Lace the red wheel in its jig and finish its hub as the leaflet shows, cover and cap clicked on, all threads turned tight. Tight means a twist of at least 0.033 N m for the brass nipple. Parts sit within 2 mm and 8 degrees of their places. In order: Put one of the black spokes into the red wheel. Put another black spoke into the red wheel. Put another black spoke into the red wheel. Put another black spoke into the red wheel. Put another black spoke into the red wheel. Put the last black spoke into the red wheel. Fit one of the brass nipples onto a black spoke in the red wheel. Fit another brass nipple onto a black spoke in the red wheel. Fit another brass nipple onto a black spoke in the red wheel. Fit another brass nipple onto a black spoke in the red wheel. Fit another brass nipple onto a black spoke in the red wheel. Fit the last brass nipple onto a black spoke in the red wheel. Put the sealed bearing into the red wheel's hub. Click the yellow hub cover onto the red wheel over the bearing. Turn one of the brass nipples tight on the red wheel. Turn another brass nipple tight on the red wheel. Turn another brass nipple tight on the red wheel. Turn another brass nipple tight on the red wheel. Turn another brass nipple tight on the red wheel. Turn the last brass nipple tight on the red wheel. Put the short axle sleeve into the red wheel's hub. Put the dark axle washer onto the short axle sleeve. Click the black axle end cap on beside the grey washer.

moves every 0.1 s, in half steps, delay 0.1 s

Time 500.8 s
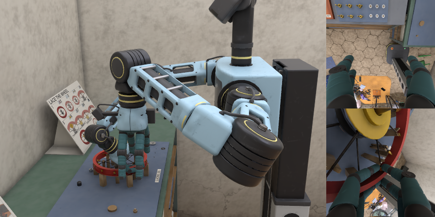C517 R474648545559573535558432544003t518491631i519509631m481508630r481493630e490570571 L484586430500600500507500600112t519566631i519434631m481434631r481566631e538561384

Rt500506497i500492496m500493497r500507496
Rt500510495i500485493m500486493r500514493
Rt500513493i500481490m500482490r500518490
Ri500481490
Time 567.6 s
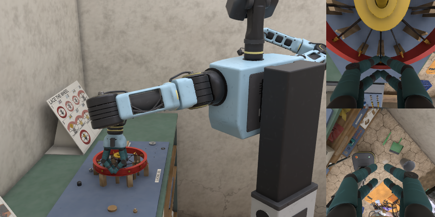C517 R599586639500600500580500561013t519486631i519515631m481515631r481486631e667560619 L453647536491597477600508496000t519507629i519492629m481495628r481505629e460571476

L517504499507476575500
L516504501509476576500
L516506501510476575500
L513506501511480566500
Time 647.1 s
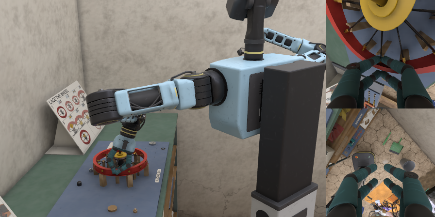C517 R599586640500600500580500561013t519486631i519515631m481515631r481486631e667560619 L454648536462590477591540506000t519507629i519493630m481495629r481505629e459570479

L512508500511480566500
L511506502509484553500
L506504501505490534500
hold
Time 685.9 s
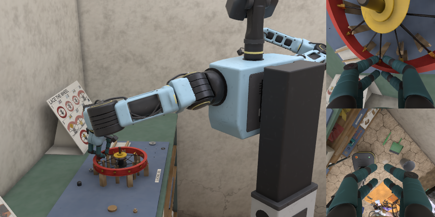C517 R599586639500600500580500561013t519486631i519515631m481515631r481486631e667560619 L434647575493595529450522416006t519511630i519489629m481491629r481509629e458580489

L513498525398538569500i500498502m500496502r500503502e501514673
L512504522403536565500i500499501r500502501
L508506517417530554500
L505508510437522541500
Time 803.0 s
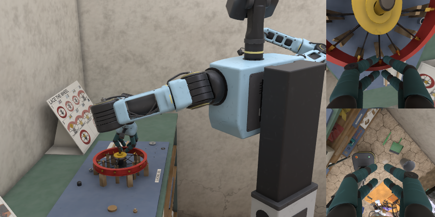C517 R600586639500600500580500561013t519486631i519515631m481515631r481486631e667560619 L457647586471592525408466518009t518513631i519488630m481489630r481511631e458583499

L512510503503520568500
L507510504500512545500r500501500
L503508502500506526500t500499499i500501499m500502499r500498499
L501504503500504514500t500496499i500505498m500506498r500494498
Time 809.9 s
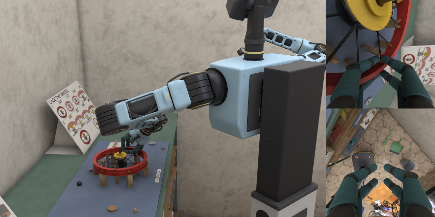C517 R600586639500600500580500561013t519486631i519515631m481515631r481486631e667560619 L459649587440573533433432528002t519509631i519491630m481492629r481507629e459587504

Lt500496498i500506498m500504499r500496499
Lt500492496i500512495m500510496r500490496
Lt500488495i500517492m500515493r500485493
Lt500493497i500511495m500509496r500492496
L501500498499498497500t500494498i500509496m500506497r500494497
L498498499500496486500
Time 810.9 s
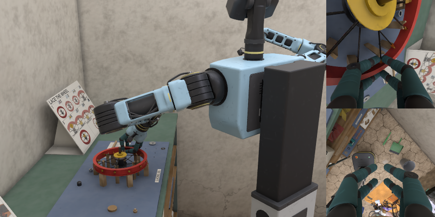C517 R600586640500600500580500561013t519486631i519515631m481515631r481486631e667560619 L458648588454584529419447523000t519509630i519493630m481493629r481506629e459585502

L486494500500476425500t500491496i500511495m500510496r500491496
L486496500498476423500t500489495i500514493m500512494r500488494
L484496499497474421500t500488494i500516492m500515493r500486492
L484498499496474422500t500487493i500518490m500517491r500484490
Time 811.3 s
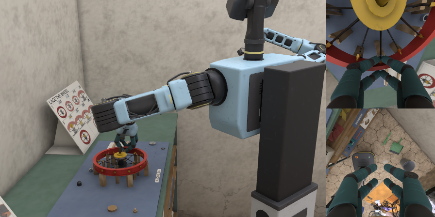C517 R600586640500600500580500561013t519486631i519515631m481515631r481486631e667560619 L457648588491597523401488511000t519508630i519493630m481494629r481505629e458582499

L484500499496476422500t500486492i500521488m500519489r500481489
L485502498495476424500t500486493
L487502499494476423500
L488504497493476425500i500522487
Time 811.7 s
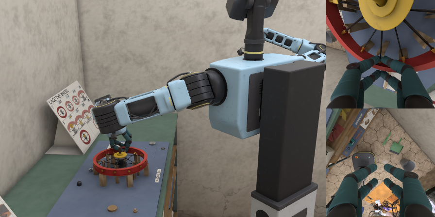C517 R600586640500600500580500561013t519486631i519515631m481515631r481486631e668560619 L455648588537590522408539494000t519507629i519492630m481495629r481505629e459585504

L488506497493478428500
L490508496493482439500
L493506496494486456500
L497504498496492476500
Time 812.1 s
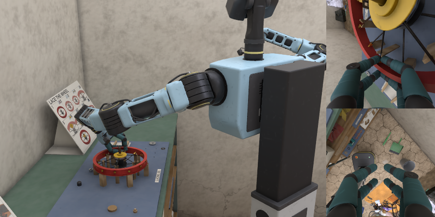C517 R600586640500600500580500561013t519486631i519515631m481515631r481486631e668560619 L454649588566571524431570482000t519507629i519492630m481495629r481505629e462590515

L499502497499498494500
L504500498500504514500
L506498499505508529500
L506496499506512539500
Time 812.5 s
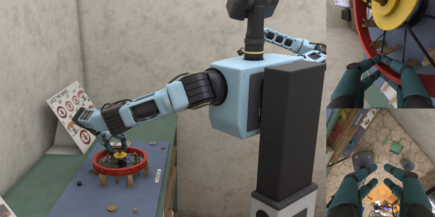C517 R600586640500600500580500561013t519486631i519515631m481515631r481486631e667560619 L454649588563574524428567482000t519507630i519493630m481495629r481505629e461589514

L506494499506512539500
L506496499504508528500
hold
L501498498i500521488m500518490r500482490
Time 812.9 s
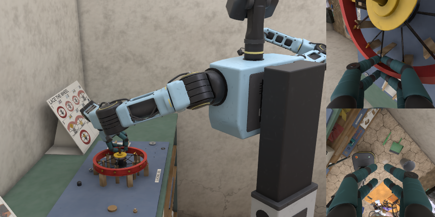C517 R600586639500600500580500561013t519486631i519515631m481515631r481486631e667560619 L454648588550583523417554488000t519507630i519492630m481495629r481505629e460587508

Lt500492496i500514493m500511494r500489494
Lt500492497i500513494m500510495r500490495
Lt500495498i500509496m500506497r500494497
Lt500498499i500504498m500503499r500497499
Lt500500499i500499500m500499500r500500499
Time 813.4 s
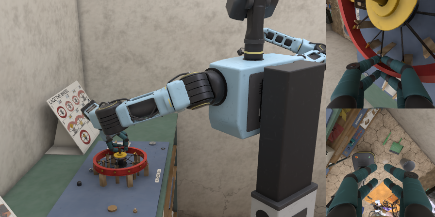C517 R599586639500600500580500561013t519486631i519515631m481515631r481486631e667560619 L454648588550584523416553488000t519508630i519492630m481494629r481506629e459587507

Lt500502500i500498500m500498500r500502500
hold
hold
hold
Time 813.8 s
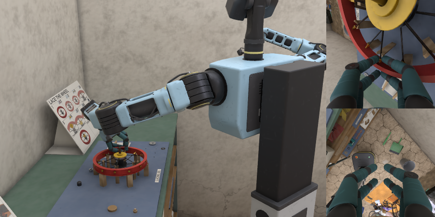C517 R599586640500600500580500561013t519486631i519515631m481515631r481486631e667560619 L454648588550584523416553488003t519510630i519490630m481492629r481508629e459587507

L502496497502504508500
L501490494503508521500t500501500i500498500m500499500r500501500
L506486494504516547500
L513484494506524574500t500501500m500498500r500502500
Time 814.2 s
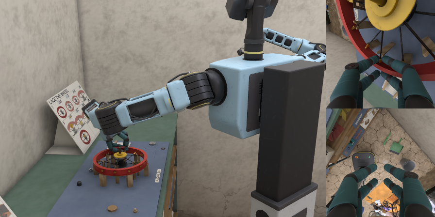C517 R599586640500600500580500561013t519486631i519515631m481515631r481486631e668560619 L454648588546586523414549490004t519510630i519489630m481492629r481508629e459586506

L523488493507532599500t500502500i500499500m500497500r500503500
L529492495510538612500t500501500m500498501r500502501
L531500496508540616500t500501501i500500501m500498502r500502502
L529506499507538615500i500500501r500502502
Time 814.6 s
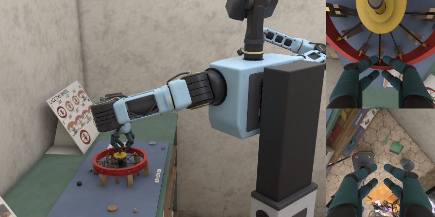C517 R599586639500600500580500561013t519486631i519515631m481515631r481486631e668560619 L456647586501598522400500507008t519512630i519488630m481489629r481510629e457581499

L522510502504532599500t500501501m500499501
L516510505504524580500m500499500
L510510504503516556500e507520530
L503510502501510536500t500498500i500502500m500501500r500498500
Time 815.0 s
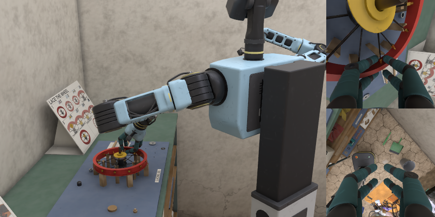C517 R600586640500600500580500561013t519486631i519515631m481515631r481486631e667560619 L458648587451582530421443525009t519513631i519488631m481488631r481512631e458584501

Lt500497499i500505498m500504499r500495498
Lt500497499i500505498m500505499r500494498
Lt500497499i500505498m500505498
L500502500499500502500m500503499
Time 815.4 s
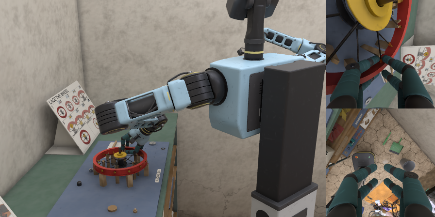C517 R600586639500600500580500561013t519486631i519515631m481515631r481486631e667560619 L459648587440573533432432528003t519510630i519491630m481491630r481508630e459586504

hold
hold
Lm500502499r500498499
Lt499493497i500509496m500508496r500492496
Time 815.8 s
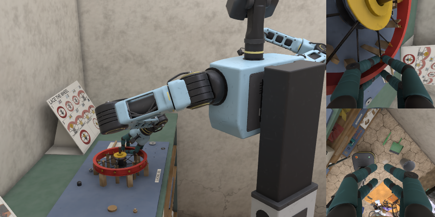C517 R600586639500600500580500561013t519486631i519515631m481515631r481486631e667560619 L459649587440573533433432528002t519510630i519492630m481492630r481507630e459586504

Lt499488494i500517491m500517491r500483491
Lt500485493i500522488m500521489r500480489
Lt500486493
L498498499501498491500m500519489r500481489
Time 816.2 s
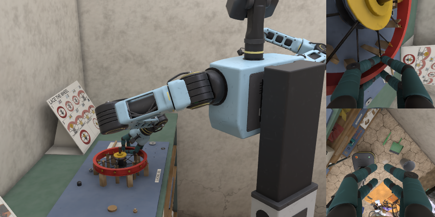C517 R600586640500600500580500561013t519486631i519515631m481515631r481486631e667560619 L459649588440573532433432528000t519508630i519493629m481494629r481505629e459586504

L497496498502494478500t500488495i500518490m500516491r500483491
L494494499500488458500t500491496i500514493m500512494r500487494
L491494499499484441500t500496498i500508496m500506497r500493497
L488492500498480431500t500495498
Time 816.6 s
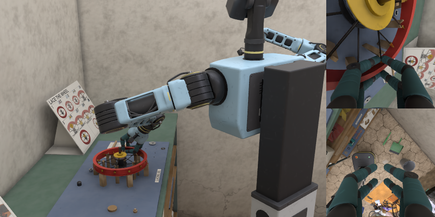C517 R600586640500600500580500561013t519486631i519515631m481515631r481486631e668560619 L458648588450581530422443525000t519508630i519493629m481495629r481506629e458584502

L486492500500476425500t500492497i500511495m500509495r500490495
L484494499498474423500t500490496i500513494m500512494r500487494
L484496499499474422500t500489495i500516492m500515492r500485492
L484498499496474422500t500488494i500519490m500517490r500483490
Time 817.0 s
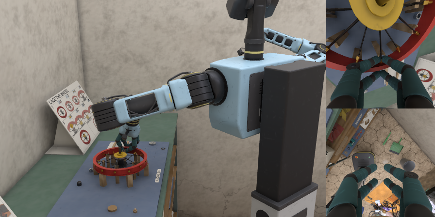C517 R600586640500600500580500561013t519486631i519515631m481515631r481486631e668560619 L457648588486596524402482513000t519508630i519493630m481494629r481505629e458581499

L484498499496476422500t500487493i500521488m500519489r500481489
L484500499496476422500
L485502498495476424500m500519489
L485504498494476423500
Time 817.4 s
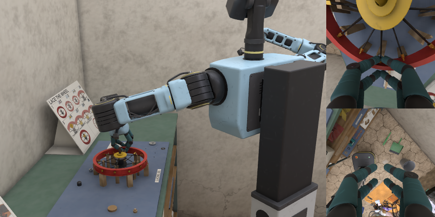C517 R600586640500600500580500561013t519486631i519515631m481515631r481486631e668560619 L455648588522595521403522500000t519508629i519493630m481494629r481505629e458583502

L487506499491476424500
L488508497490480433500
L492506497493484446500
L495504497496488465500
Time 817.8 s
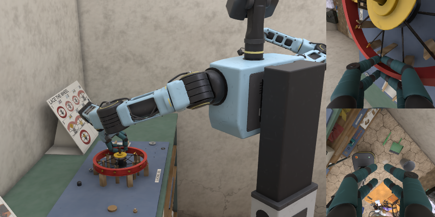C517 R600586640500600500580500561013t519486631i519515631m481515631r481486631e668560619 L454648588561576523426565484000t519507629i519492630m481494629r481505629e461589514

hold
L501502498500502504500
L504500498502508523500
L506498499507510535500
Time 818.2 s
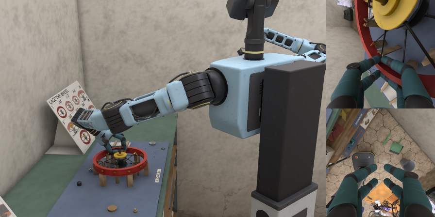C517 R600586639500600500580500561013t519486631i519515631m481515631r481486631e668560619 L454648588567570524432571480000t519508629i519493630m481494629r481505629e462589517

L506494499508512540500t500488494i500522487
L506494499506510532500
hold
hold
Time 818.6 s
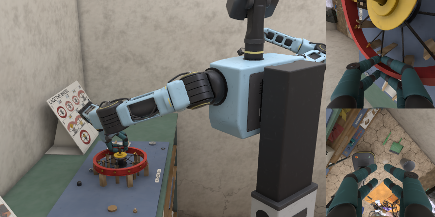C517 R600586639500600500580500561013t519486631i519515631m481515631r481486631e667560619 L454648588552582523418556487000t519507629i519493630m481494629r481505629e460587509

L501500498501502503500
hold
hold
L501500498500500500500t500492497i500515492m500513493r500487493
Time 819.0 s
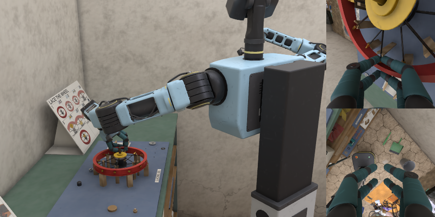C517 R600586639500600500580500561013t519486631i519515631m481515631r481486631e667560619 L454648588550584523416553489000t519507629i519493630m481494629r481505629e459586508

Lt500498500i500504499m500503499r500497499
L499498497501500503500t500502500i500498500m500498500r500502500
L500492496500504514500
L503488495503510533500t500500499i500500499m500500499r500500499
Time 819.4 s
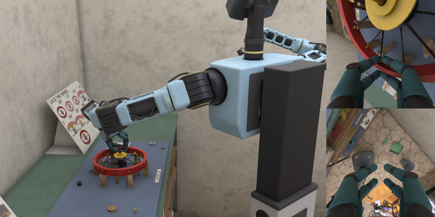C517 R599586640500600500580500561013t519486631i519515631m481515631r481486631e668560619 L454648588550584523416553489001t519509630i519491630m481493629r481506630e459586508

L509484494506520563500t500501500i500499500m500499500r500501500
L519486493507528587500m500499500r500501500
L526490493509536607500
L531496496508540616500t500498500i500502500m500501500r500499500
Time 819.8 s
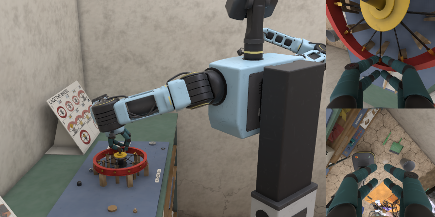C517 R599586640500600500580500561013t519486631i519515631m481515631r481486631e668560619 L454647587524595521403524499005t519510629i519489630m481492629r481508629e458582501

L530504497508540616500t500499500i500501500m500499500r500501500
L527508502506536607500t500501501i500499500m500498501r500503501
L520510503505528590500m500497501
L512510503503520568500
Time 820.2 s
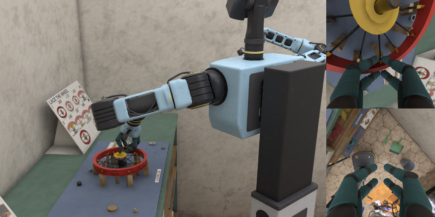C517 R600586640500600500580500561013t519486631i519515631m481515631r481486631e667560619 L458647587459587528415453523004t519510630i519489630m481491630r481509630e458583501

L506510501500514545500
L503508502500508526500
Lt500498499i500504499m500503499r500497499
hold
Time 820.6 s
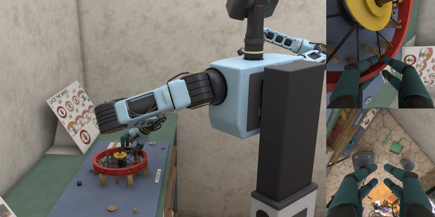C517 R599586640500600500580500561013t519486631i519515631m481515631r481486631e667560619 L459648587441574533431433528006t519511630i519489630m481489630r481511630e459586503

hold
hold
Li500501500
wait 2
Lt500496499i500505498m500504499r500496499
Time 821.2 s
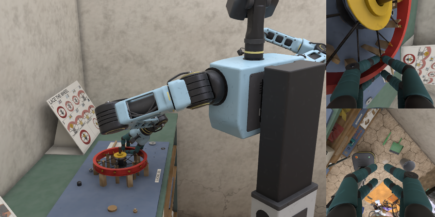C517 R600586639500600500580500561013t519486631i519515631m481515631r481486631e667560619 L459648587440573533433432529003t519510630i519491630m481492629r481508629e459586504

Lt500491497i500513494m500512495r500488495
Lt500486493i500521488m500519489r500480489
Lt500486493m500519489
L498500499501498498500t500486493i500521488r500481489
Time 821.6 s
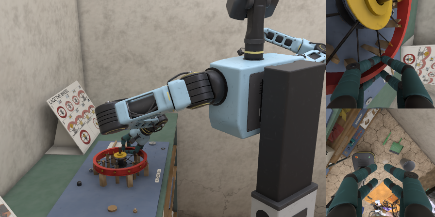C517 R600586640500600500580500561013t519486631i519515631m481515631r481486631e667560619 L459649588440573533433432528000t519508629i519493629m481494628r481505629e459586504

L497498498500494486500t500488495i500518491m500516492r500484492
L492496497500490469500i500518490m500516491r500483491e493480489
L489494498501484449500t500493498i500511495m500510496r500490496
L487494499501480434500t500495498i500507497m500506497r500494497
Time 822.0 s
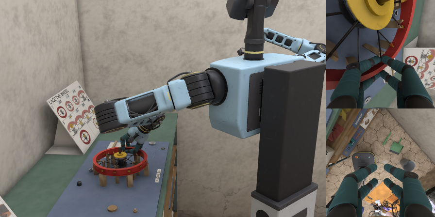C517 R600586640500600500580500561013t519486631i519515631m481515631r481486631e668560619 L458648588450581530422443525000t519508630i519493629m481494629r481505629e458584502

L487494499499476426500t500493497i500510495m500509496r500491495
L484496499499476422500t500490496i500513494m500512494r500488494
L484496499499474422500t500489495i500515493m500514493r500486493
L482496498499474422500t500487494i500517491m500517491r500484491
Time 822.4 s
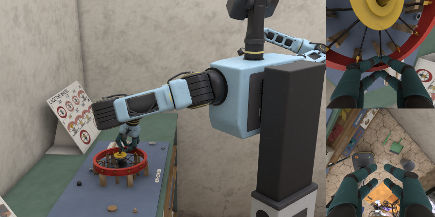C517 R600586640500600500580500561013t519486631i519515631m481515631r481486631e668560619 L457648588486596524402482513000t519508630i519493629m481494629r481505629e457581500

L483498497498474423500t500486493i500520489m500519489r500482489
L485500498496476422500r500481489
L485504498496476422500
L485504498494476423500
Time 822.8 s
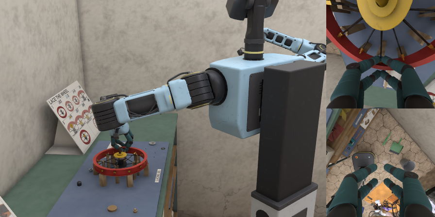C517 R600586640500600500580500561013t519486631i519515631m481515631r481486631e668560619 L455648588521595522402522499000t519508629i519493629m481494629r481505629e458582501

L485506498494476423500
L488508497492478426500
L490508496493480439500
L493506496495486455500
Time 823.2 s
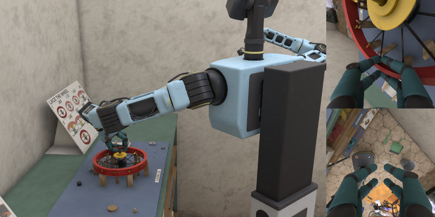C517 R600586640500600500580500561013t519486631i519515631m481515631r481486631e668560619 L454648588558578523423562485000t519507629i519492630m481494629r481505629e460587510

L496504495497492475500
L499502497500498493500
L502500497500504514500
L505498496505508529500
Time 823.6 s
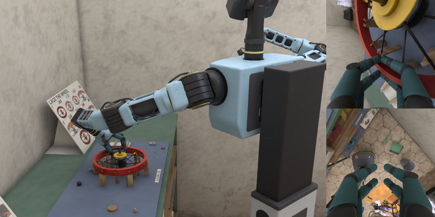C517 R600586640500600500580500561013t519486631i519515631m481515631r481486631e668560619 L453649588566571524431570481000t519507629i519492630m481494629r481505629e462589516

L507496497506512539500i500522488
L507494497506512539500
L506496499505508526500
hold
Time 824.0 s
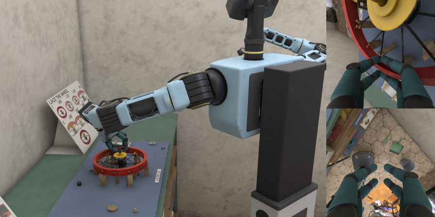C517 R600586640500600500580500561013t519486631i519515631m481515631r481486631e668560619 L454648588552582523418556487000t519507629i519492630m481494629r481505629e460586509

Lt500491495i500518490m500514492r500486492
Lt500496498i500510495m500507496r500493496
Lt500497499i500509496m500506497r500494497
Li500508497m500505498r500495498
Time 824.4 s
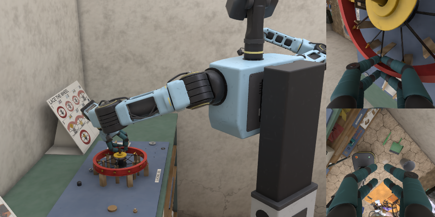C517 R599586640500600500580500561013t519486631i519515631m481515631r481486631e667560619 L454648588550583523416553488000t519508629i519492630m481494629r481506629e459586507

L499500497t500498499i500504498m500503499r500497499
Lt500500499i500499500m500500499r500500499
L500496496501504510500t500501500i500499500m500499500r500501500
L500490496502506523500t500500499m500500499r500500499
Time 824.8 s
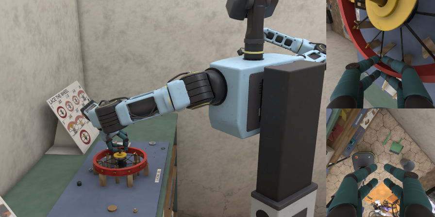C517 R599586640500600500580500561013t519486631i519515631m481515631r481486631e668560619 L454648588550584523416553488002t519509629i519490630m481493629r481507629e459586507

L506486494504514547500t500502500i500499500m500498500r500501500
L513484494506524574500r500501500
L523486493507534599500t500501500i500500499m500499500
L529492495509538611500t500502502i500498500m500496502r500505502
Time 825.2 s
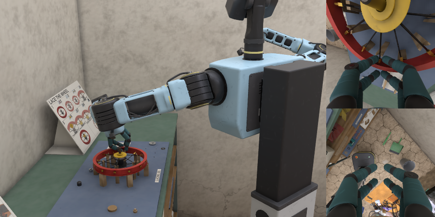C517 R599586639500600500580500561013t519486631i519515631m481515631r481486631e668560619 L455647587516596521401517501006t519511629i519489630m481491629r481508629e457581500

L532500498508540616500t500502502
L529506502507540615500i500498501
L524510503504534599500
L516512505504526580500
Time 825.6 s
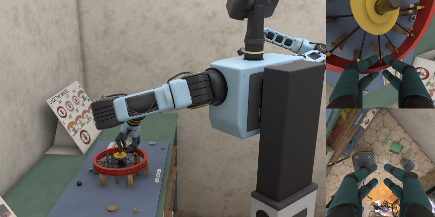C517 R600586640500600500580500561013t519486631i519515631m481515631r481486631e667560619 L458647586464590526411459521009t519513631i519487631m481488631r481512631e457580499

L508510503503516556500
L503508502501510536500t500498500i500502500m500502500r500498500
L503504499500504519500t500497499i500504499m500503499r500496499
Lt500496498i500505498m500505498r500495498
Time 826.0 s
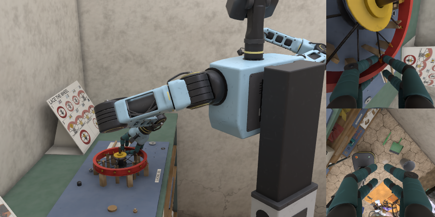C517 R599586639500600500580500561013t519486631i519515631m481515631r481486631e667560619 L459648587441574533431433528007t519511631i519488631m481488631r481512631e459585503

Lt500497499r500495499
L498502499m500503499r500497499
hold
hold
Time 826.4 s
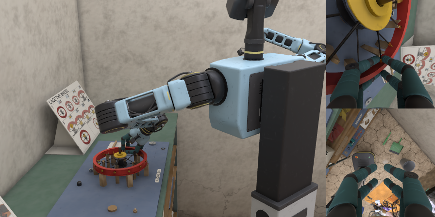C517 R600586640500600500580500561013t519486631i519515631m481515631r481486631e667560619 L459648587440573532433432528002t519509630i519491629m481492629r481507630e459585504

Lt500496499i500504499m500504499r500496499
Lt500492497i500510496m500510496r500490496
Lt500488494i500517492m500517492r500483491
Lt500487493i500519490m500518490r500482490
L499500497499500497500t500492496i500511495m500510495r500490494
L498498499500496486500t500495498i500507497m500506497r500494497
L496498500500490469500e494482491
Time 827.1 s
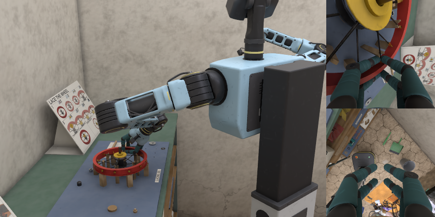C517 R600586640500600500580500561013t519486631i519515631m481515631r481486631e667560619 L458649587440573532432432528000t519508630i519492629m481494629r481506629e459585504

L491494499501484449500
L488494500501480434500
L487494502501478426500t500493497i500509496m500508496r500492496
L486494500501476423500t500491496i500511495m500511495r500489494
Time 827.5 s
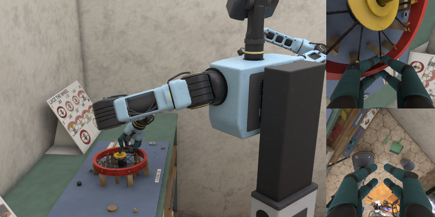C517 R600586640500600500580500561013t519486631i519515631m481515631r481486631e667560619 L457648588466590526410461519000t519508630i519492629m481494629r481506629e457581501

L486496500499474422500t500489495i500513494m500513493r500487493
L484496499498474423500t500488494i500516492m500515492r500484491
L484498499496476422500t500487493i500518490m500517490r500482490
L484500499496476422500t500486493i500520489m500519489r500481489
